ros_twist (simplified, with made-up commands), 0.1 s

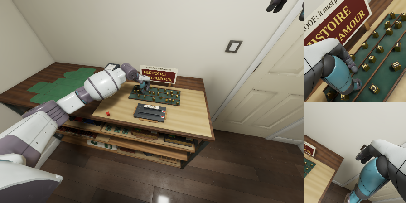R 630 -289 583, 0 0 -100, 100 0 0, 119, tips 21 -14 152, 30 130 154, 6 130 155. L 787 205 49, 0 -1 -100, -90 43 0, 10, tips 21 -37 153, 24 -79 155, 8 -54 93. Base. Head 12 47. Camera 153 16 626, 66 14 -74, 20 -98 0

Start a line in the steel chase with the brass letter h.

right_twist: {linear: {x: 0.000, y: 0.000, z: 0.000}, angular: {x: 0.00, y: 0.00, z: 0.00}}
right_gripper: {position: 0.119}
right_thumb: {thumb_x: 0.000, thumb_y: 0.000, thumb_z: 0.000}
right_index: {index_x: 0.000, index_y: 0.000, index_z: 0.000}
right_middle: {middle_x: 0.000, middle_y: 0.000, middle_z: 0.000}
left_twist: {linear: {x: -0.001, y: 0.000, z: 0.055}, angular: {x: 0.00, y: 0.00, z: 0.00}}
left_gripper: {position: 0.010}
left_thumb: {thumb_x: 0.000, thumb_y: 0.000, thumb_z: 0.000}
left_index: {index_x: 0.000, index_y: 0.000, index_z: 0.000}
left_middle: {middle_x: 0.000, middle_y: 0.000, middle_z: 0.000}
cmd_vel: {linear: {x: 0.000, y: 0.000}, angular: {z: 0.00}}
head: {pan: 0.00, tilt: 0.00}
